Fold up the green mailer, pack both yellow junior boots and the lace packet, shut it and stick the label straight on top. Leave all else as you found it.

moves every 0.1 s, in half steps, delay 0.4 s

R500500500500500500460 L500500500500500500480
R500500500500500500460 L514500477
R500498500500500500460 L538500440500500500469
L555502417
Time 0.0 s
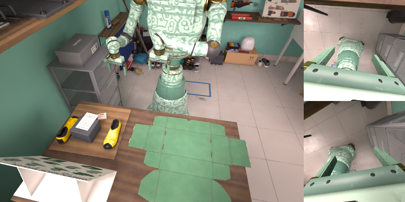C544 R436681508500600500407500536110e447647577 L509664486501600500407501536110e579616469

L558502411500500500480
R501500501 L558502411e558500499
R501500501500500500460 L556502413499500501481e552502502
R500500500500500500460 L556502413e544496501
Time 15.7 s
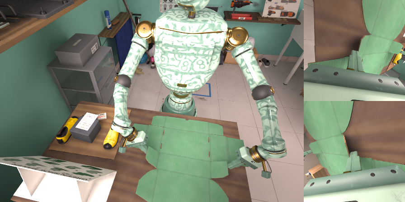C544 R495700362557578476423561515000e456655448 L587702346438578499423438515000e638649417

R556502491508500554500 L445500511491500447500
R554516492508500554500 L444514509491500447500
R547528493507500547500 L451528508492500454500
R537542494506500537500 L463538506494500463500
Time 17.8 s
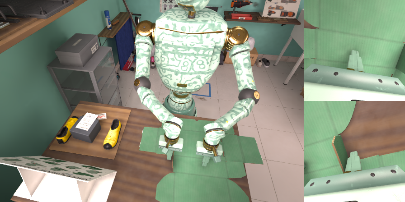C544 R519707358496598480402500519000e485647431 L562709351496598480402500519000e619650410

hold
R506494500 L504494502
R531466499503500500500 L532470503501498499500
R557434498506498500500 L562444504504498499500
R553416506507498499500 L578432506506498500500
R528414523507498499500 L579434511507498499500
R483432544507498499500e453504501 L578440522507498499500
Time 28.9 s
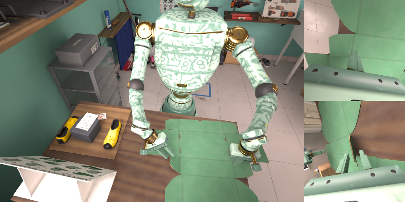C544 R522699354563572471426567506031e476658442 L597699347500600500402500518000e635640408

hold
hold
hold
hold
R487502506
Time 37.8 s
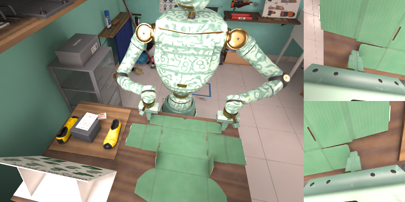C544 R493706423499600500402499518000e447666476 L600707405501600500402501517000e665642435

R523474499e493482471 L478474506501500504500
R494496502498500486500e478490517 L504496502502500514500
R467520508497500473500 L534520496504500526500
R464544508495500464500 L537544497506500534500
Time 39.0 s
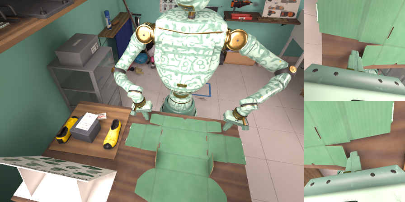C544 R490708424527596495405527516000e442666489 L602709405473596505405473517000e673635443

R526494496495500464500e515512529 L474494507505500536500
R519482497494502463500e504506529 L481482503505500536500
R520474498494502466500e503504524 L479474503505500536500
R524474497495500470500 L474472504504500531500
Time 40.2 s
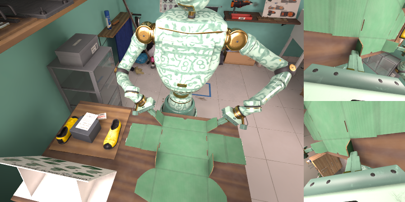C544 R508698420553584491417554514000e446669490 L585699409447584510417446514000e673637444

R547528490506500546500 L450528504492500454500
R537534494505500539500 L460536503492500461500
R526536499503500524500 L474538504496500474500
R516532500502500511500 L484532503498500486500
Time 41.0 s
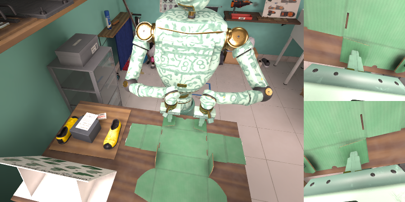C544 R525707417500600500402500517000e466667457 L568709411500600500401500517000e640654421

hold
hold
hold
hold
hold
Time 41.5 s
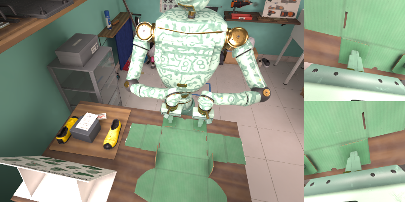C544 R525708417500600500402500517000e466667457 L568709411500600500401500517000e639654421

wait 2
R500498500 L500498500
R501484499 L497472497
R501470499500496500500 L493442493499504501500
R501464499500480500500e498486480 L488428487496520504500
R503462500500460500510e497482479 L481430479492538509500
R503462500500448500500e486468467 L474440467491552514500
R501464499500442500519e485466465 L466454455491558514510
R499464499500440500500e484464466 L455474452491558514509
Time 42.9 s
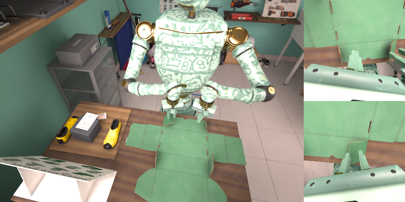C544 R525695417500600500404500474028e462658447 L560689401488599495418493557010e636647414

R477474507501440499517 L433530482486558515511
R471482510500440500500e470482502 L434530483488558516500
R468490509500442500517 L434528483488558516510
R467500511500442500500 L434530483488558516500
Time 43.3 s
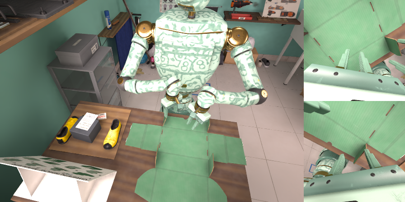C544 R523687417500600500429500429062e458651443 L544692394473596497457491590029e627654416

R468506509500444500500 L440528484489554515500
R481506506500466500500 L464516492492534509500
R494502502
L500500500
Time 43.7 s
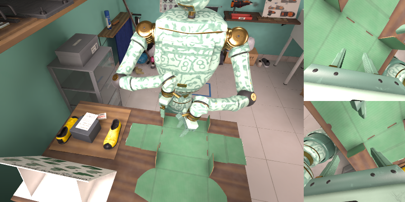C544 R516684420501600500468500405096e451649446 L529698390462592504502496600050e616658417

R501498501500500503500
hold
R500500500500500500500
hold
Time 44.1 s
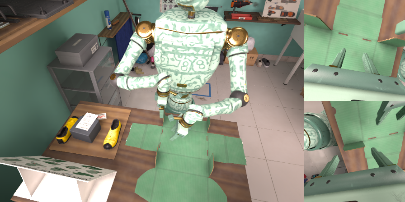C544 R513685420501600500483500402096e450651448 L525700389459591507517500599050e612659417

hold
R503530500 L501530501500502500500
R506560500 L503558503
R508572503500502500500 L503550503
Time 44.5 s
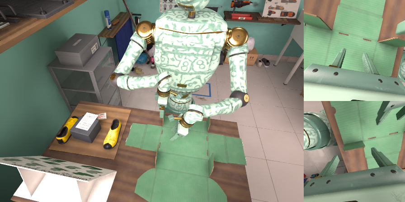C544 R513685420500600500483500401096e450650448 L525701389459591507517500599050e612659417

R507566502 L500528503
R503540495 L500512503
R499512487
R498492486
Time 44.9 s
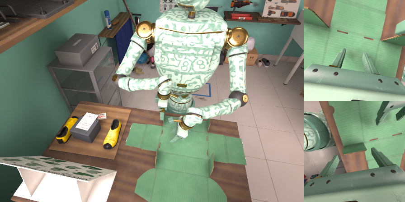C544 R514694420500600500483500402096e453658454 L525708389459591508518500598050e611661420

R497482487
R497474484
R494472478
R493470471
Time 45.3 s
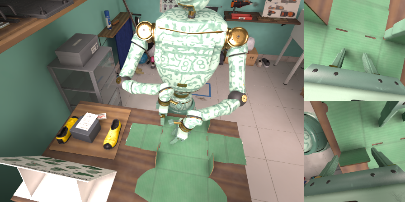C544 R515700418500600500482500402096e455661456 L525709389458591508518500598049e611661420

R492470467
R492472461e506484479
R491476457
R492480454
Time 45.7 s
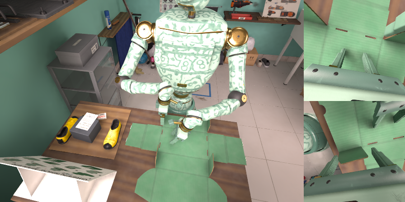C544 R514694415500600501482501402097e454656451 L525709389458591507517500598049e611661420

R490486450
R491492447
R489498445
R489506448e522510494
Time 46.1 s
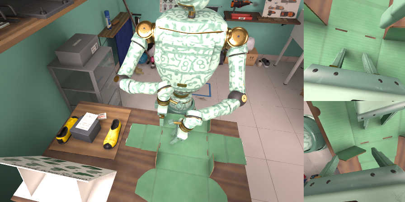C544 R513689408500600502482502402097e455652446 L525709389458591507517500598049e611661420

R489512451
R492520454
R493526458 L503504503
R497524476 L508472506499500493500
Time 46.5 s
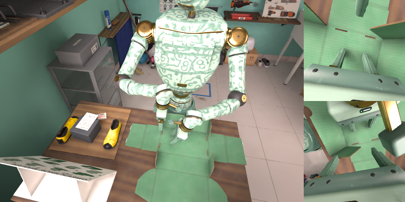C544 R511687396501600502482502402096e458650442 L525709389458590507517500598049e611661420

R502518490 L514436509499500487497
L515412508498502486500
L516412510498502486497
L521426527501500486500
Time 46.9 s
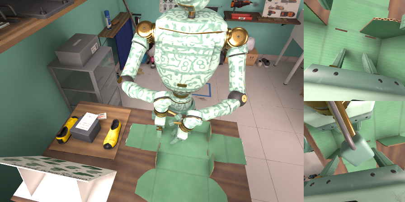C544 R509689388501600502482502402095e463651440 L526709389459591508517500598050e612661419

L527444548501500486500e514470480
L529468566500500484500e515484490
L527498573500500484500
L519540552501502486500
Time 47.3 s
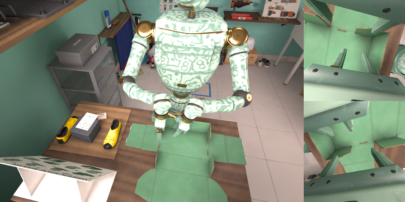C544 R509689387500600502482502402095e463651440 L530690393469595506517499598045e614652411

L513566526501502486500
L506546510
L503514503500500497500
hold
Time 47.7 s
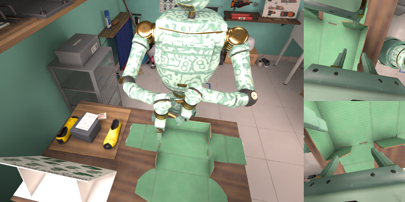C544 R509689387500600502482502402095e464651440 L535688405478597505517499598045e617651411

L500500500500500500460
L500500500500500500460
L499500501500500500463
hold
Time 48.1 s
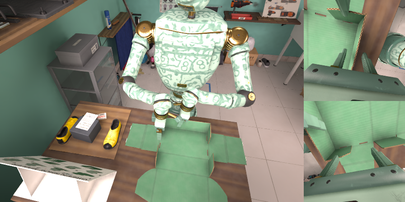C544 R509689387500600502482502402095e464651440 L536696407483598505518498598045e616653413

R501508504
R503488503
R502468496
R497470463e517482480
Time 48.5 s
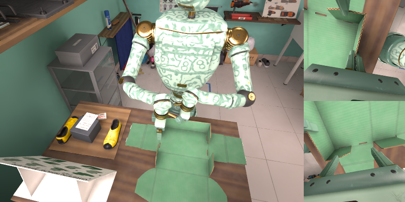C544 R509689387500600501482501402095e464651440 L536696407483598505518498598003e616654413

R494488430 L501500501
R495498416 L506500500
R495498413 L510500502
R493496413 L511500504
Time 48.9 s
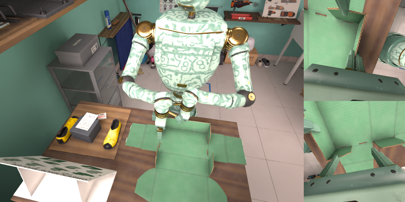C544 R509685386500600500482500402096e464648437 L536696407483598505518498598003e616654413

R494496420 L511500504
R497498452 L511500501
R498498483 L510500502
L505500503
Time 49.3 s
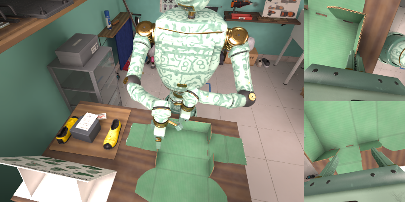C544 R507684365500600501482501402096e477641429 L538696407483598505518499598003e618653413

hold
hold
R500536500
R500570500
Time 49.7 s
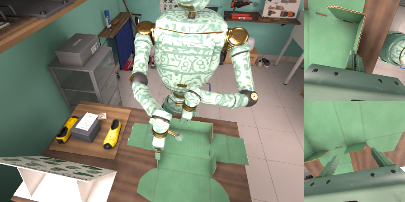C544 R507684359500600501482501402096e481636426 L539696407483598505518499598003e620653413

R497582500
R497576503
R502548514
R504514526
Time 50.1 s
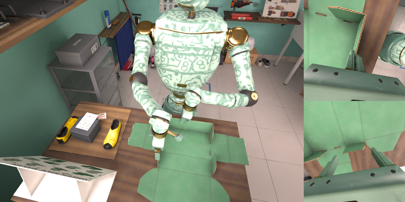C544 R507689359500600500482500402096e483638427 L539696407483598505518498598003e620653413

R503492521
R502482517
R505476517
R504472520
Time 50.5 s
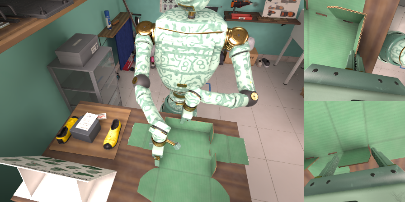C544 R507702360500600500482500402096e482643429 L540696407483598505518498598003e620653413

R506470524
R507468529
R508468536507500499500
R508470539513500497500
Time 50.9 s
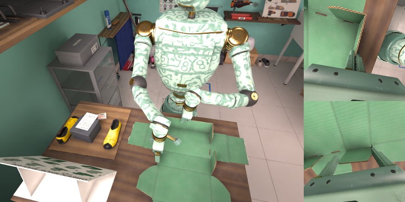C544 R507697364500600499482499402097e479646431 L540696408483598506519497598003e620653413

R509476543
R510482545
R508490549
R508494546
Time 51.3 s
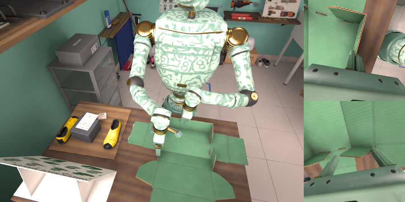C544 R508691370500600501481501402097e475647433 L540696408484598506519497598003e620653413

R507500532
R503502513
hold
hold
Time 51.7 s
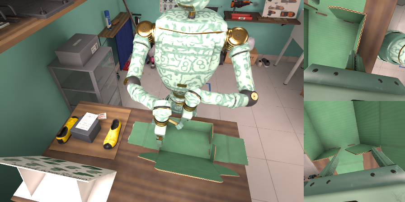C544 R510687379501600503481503402097e469649436 L540696408483598506519497598003e620653413

R505504514504502499500
R508506527
R509508535503502500500
R508512536
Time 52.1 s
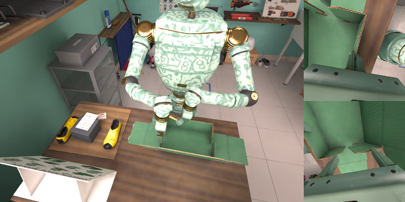C544 R510687381501600503481503402096e468649436 L540696408483598506519497598003e620653413

R506514534
R507516532e495516515
R504518520500500500500
R505518509496500501500 L499498496500496500527
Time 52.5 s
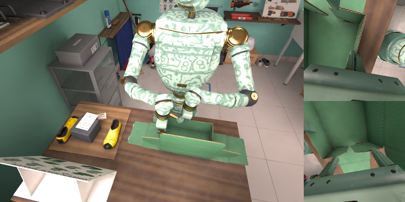C544 R512687388501600503480503402096e465650438 L540696408483598506519497598003e620653413

R503516503
hold
hold
L503494497
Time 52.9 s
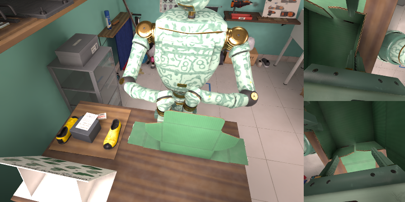C544 R513689392500600499480499402096e464653442 L540696408484598507519497598003e620653413

L518462490
L535432480
L563444471500496500500e555462489
L590472466501488499495e580476512
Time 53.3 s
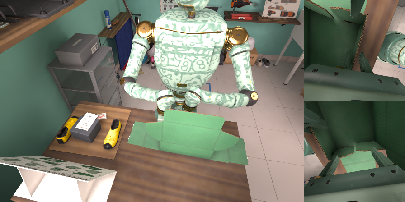C544 R513689392500600500480500402096e464653441 L539696408483598506518497598030e620653413

L604490464507470499500e593478524
L606496463511454501493e594476531
L606498463513448499500e590472538
R501514501500500500500 L606498463513446499492e582470542
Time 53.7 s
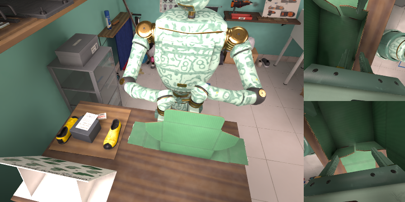C544 R513689392500600500480500402096e464653441 L553685402483598505513497599024e632645411

L604506464513446499500
L602516461513446499497
L597526459511446498500
L593534458510446499495
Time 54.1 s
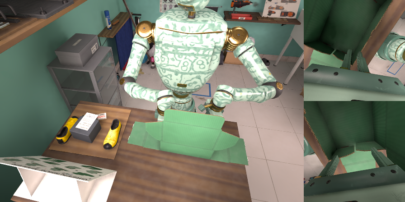C544 R513689392500600499480499402096e464653442 L576684393481598507475488596009e652640419

L592540456511446501500
L593542458513446499500
L590540457510446499500
L589540459510446499500
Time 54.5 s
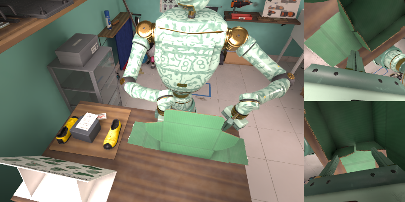C544 R513689392500600499480499402096e464653442 L595688386479597507443481580000e664635428

L589540459510446499500
L583536461510450499500
L550522478507468499500
L515508492
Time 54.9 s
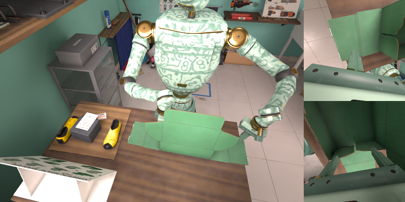C544 R513689392500600499480499402096e464653442 L618699375476597507413475543000e668633432

hold
hold
hold
hold
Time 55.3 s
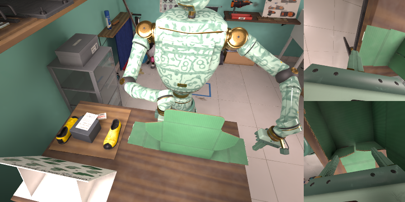C544 R513689392500600499480499402096e464653442 L630704369474597506405474519000e668634432

L497500497
hold
hold
hold
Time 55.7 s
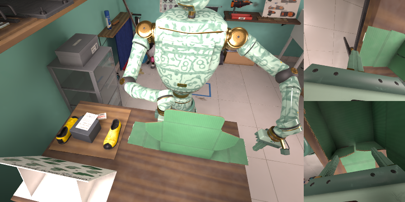C544 R513689392500600499480499402096e464653442 L629704369475597505405474519000e668634432

L490546501500500506500
L480584504502500511500
L471564507502500511500
L466518506501500513500
L470470505503500524500
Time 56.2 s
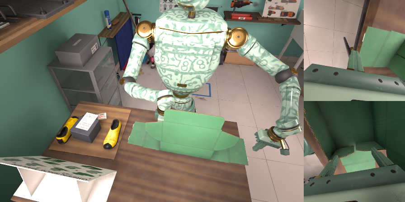C544 R513689392500600499480499402096e464653442 L629705369474596505405474519000e667636432

L477434504506500537500
L470418505509502543500
L461414508508502546500
L451414508509500543500
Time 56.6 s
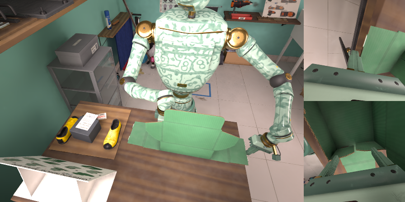C544 R513689392500600499480499402096e464653442 L622715371464593507409463519000e664640432

L445418511508500536500
L438426512504502523500
L434438513502502509525
L434458513500500497500
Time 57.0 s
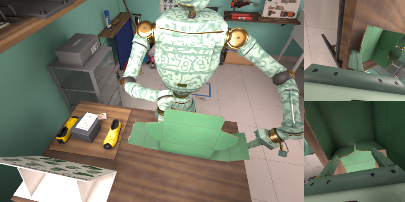C544 R513689392500600499480499402096e464653442 L616697372437577512425436515000e667637433

L438482512499500490540
L446500508498500491537
L451514508499500496540
L454522508501500501532
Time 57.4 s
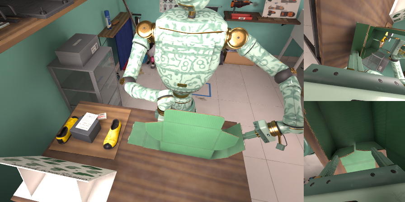C544 R513689392500600499480499402096e464653442 L601681375429569514433427514025e668634433

L453526510501500507500
L438526512501500507494
L428520513500500503480
L430510511499500493500
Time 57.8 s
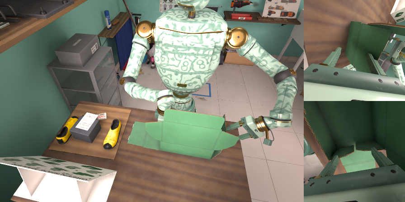C544 R513689392500600499480499402096e464653442 L591683377432572514430430514094e665637431

L440502510497500481495
L461506508492500461500
L480514504491500444500
L490524501489500443500
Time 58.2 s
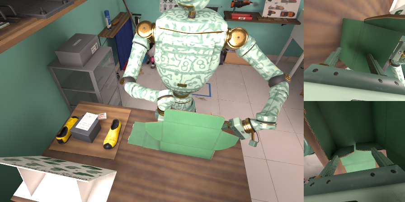C544 R513689392500600499480499402096e464653442 L576687380430570514431429514073e660643428

L494534500489498448496
L499540499484496455500e456510472
L500548497478496463490
L506552498475496472500
